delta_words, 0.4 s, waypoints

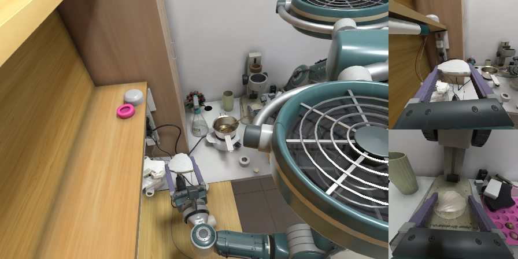R 225 815 940, -2 41 91, 100 0 3, 77. L -112 573 432, -28 0 96, 96 0 28, 67. Camera 852, -9 70 71, 99 12 0

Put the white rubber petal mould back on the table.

R right 3 up 120 near 87 tipnear 12 ccw 13 tipright 2 L right 0 close 17
